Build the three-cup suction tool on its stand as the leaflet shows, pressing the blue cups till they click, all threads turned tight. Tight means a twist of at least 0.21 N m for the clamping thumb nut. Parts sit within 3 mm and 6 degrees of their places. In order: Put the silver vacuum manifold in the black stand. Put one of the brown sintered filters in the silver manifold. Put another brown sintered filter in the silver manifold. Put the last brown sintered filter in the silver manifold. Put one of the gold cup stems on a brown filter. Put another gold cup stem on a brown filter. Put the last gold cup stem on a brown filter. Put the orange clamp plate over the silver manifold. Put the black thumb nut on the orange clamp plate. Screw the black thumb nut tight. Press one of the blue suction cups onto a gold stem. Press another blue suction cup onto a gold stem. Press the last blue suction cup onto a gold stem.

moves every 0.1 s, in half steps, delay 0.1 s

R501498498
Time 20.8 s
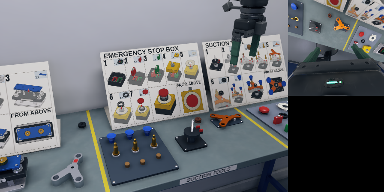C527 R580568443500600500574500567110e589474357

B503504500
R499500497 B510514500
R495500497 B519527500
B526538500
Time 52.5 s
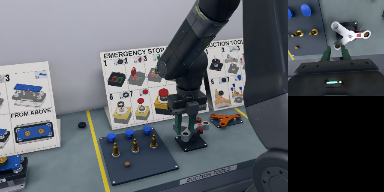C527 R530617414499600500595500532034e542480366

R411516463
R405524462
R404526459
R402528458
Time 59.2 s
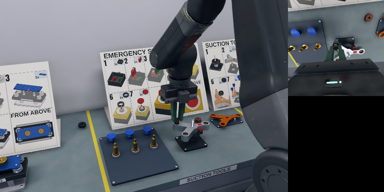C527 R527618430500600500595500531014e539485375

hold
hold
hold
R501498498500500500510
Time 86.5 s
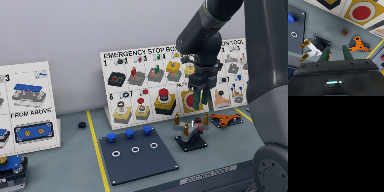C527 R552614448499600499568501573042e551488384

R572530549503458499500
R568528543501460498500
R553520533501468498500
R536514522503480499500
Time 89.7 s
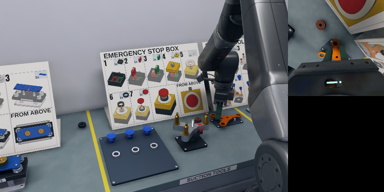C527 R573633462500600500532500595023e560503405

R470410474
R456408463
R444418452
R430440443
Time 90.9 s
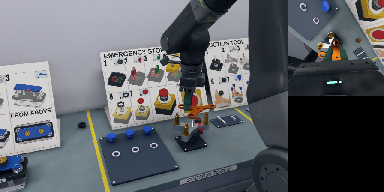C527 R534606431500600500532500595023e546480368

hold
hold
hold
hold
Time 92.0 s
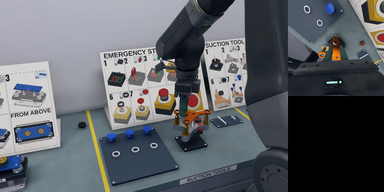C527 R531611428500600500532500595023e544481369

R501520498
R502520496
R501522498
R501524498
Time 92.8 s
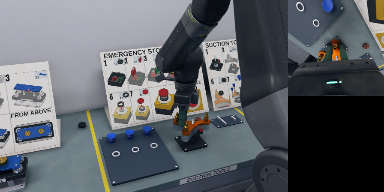C527 R531620429500600500532500595023e541485376

R501498498
hold
R501500498500500500510
R501500498500500500509
hold
R501498498
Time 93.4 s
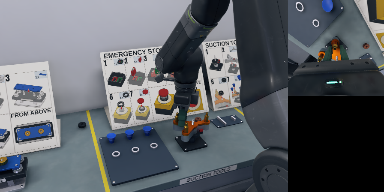C527 R532620429500600500533500595033e540485376

hold
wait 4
R501476498500500500523
R498454499
R492440498
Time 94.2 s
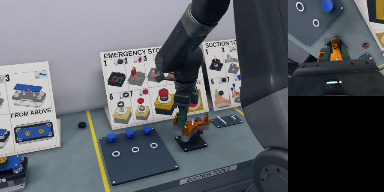C527 R532618429501600500533500595032e541484375

R481442497
R454460502500498500500
R427482504500496500500
R403496506500496500500
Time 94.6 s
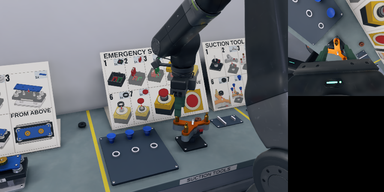C527 R527607429500600500532500595055e543481368

R394500506499496502500
R393500505499494502500
R393500505
R393500505500496500500
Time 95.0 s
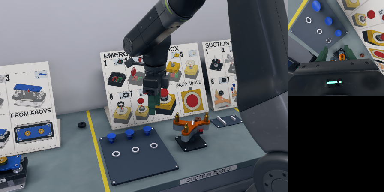C527 R504607430500600500528500596055e533484369

R392500506502496501500
R392500506501496503500
R394500506499494502500
R394500506
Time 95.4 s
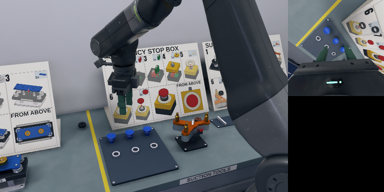C527 R481607431500600500526500597055e521490371

R392500506502496501500
R393500509501494503500
R396504515
R410510538500496500500
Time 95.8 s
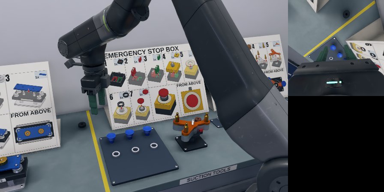C527 R457607433500600500522500598055e508499373

R424518558
R448530573
R470544574
R486564555501500503500
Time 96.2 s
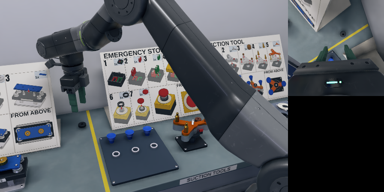C527 R440611444501600500520500598055e496515381

R495578529
R499570511
R501550503
R503524499
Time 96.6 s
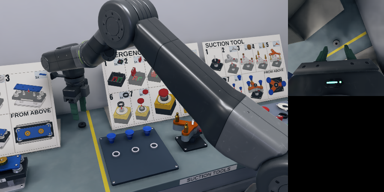C527 R437626452500600500520500598055e491528388

hold
hold
hold
hold
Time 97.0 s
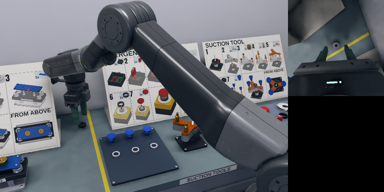C527 R437630452500600500520500598055e491529388

hold
hold
R503498499
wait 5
R503514499500500500488
R504530500
R504536500
R503528499
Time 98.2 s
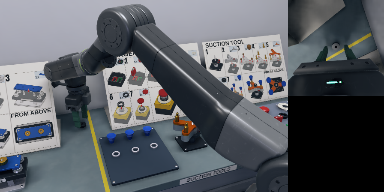C527 R438634452500600500520500598055e490531389

R501516498
hold
hold
R503498499
hold
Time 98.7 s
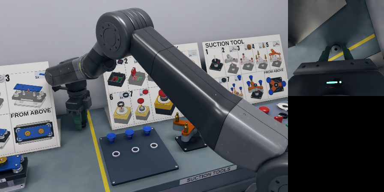C527 R438637452500600500520500598043e489533389

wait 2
R501498498500500500460
R501498498500500500460
R503498499500500500460
R503498499500500500460
R503498499500500500490
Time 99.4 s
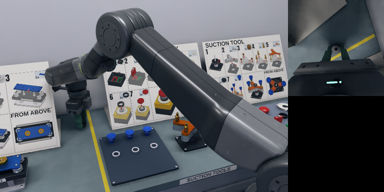C527 R438637452500600500520500598029e489533389

R501498498500500500490
R501498498500500500490
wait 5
R502476501
R502450501
R503420499
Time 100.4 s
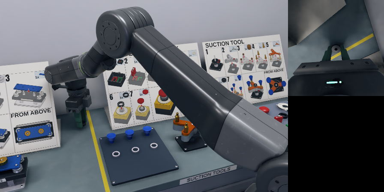C527 R438634452500600500520500598029e490532389

R503404495
R504406487
R510420471
R522436446500498500500
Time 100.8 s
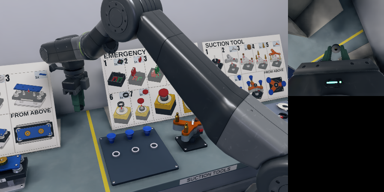C527 R438615450500600500520500598029e494522386

R535446426500494500500
R556458423500480500500
R579468436500466500500
R597482459498452499500
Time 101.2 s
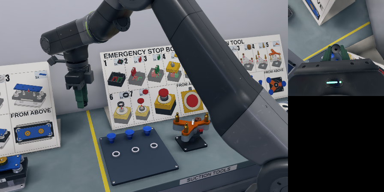C527 R448605436500600501510499600029e502506375

R606492479498442499500
R609498487498436499500
R611498488500436500500
R611498488501436498500
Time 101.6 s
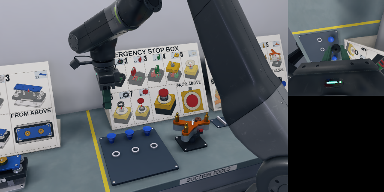C527 R471604431499600500466500594029e515493371

R611498488501436498500
R611498488500434500500
R611498488500434500500
R611498488501436498500
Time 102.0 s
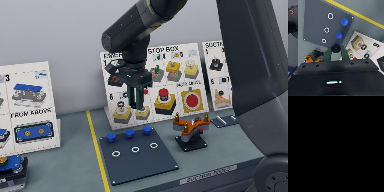C527 R495603429499600500426500567029e528486368

R610498490501436498500
R608500489501436498500
R609500487500436500500
R607498486500436500500
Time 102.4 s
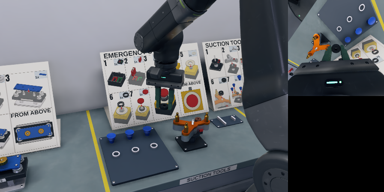C527 R518604428500600500403500526029e539481365

R602498488501440498500
R580498491501452498500
R555498494501466498500
R527500495
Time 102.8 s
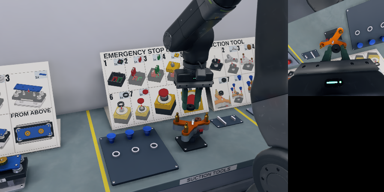C527 R538603426499600500401499486029e549478363

hold
R498498499500498500500
R498498499
R501498498500500500500
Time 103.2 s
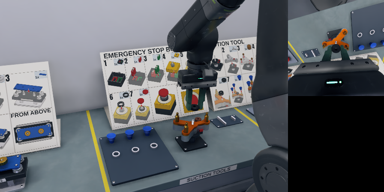C527 R540603426500600500402500481029e550477363

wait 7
R498500499
hold
hold
hold
R501518498
